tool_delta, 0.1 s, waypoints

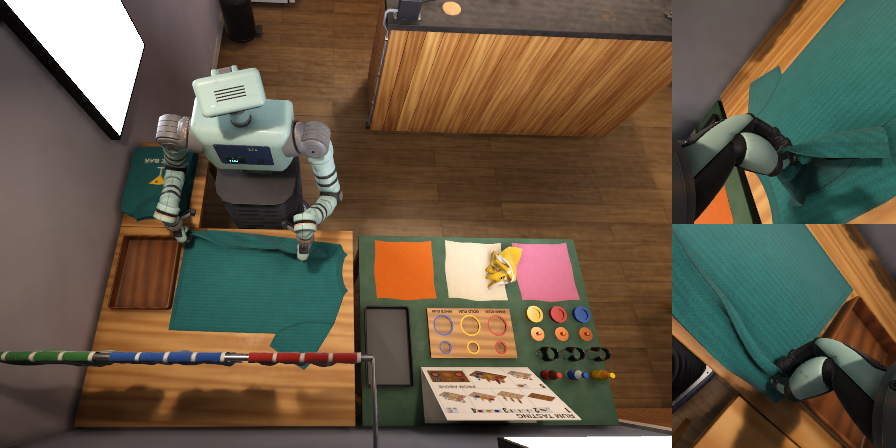R -544 1433 519, 1 88 47, -1 47 -88, 0, tips 18 38 102, 20 50 105, 3 47 105. L -68 1363 415, 1 97 26, 2 -26 97, 0, tips 15 -39 102, 19 -47 105, 6 -44 105. Base. Camera 1495, 4 93 37, 100 -4 0

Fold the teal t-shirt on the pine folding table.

R500498501500500501500t499522488i496480491m501491495 L500499501t502477486i497519490m498510494 B502500500
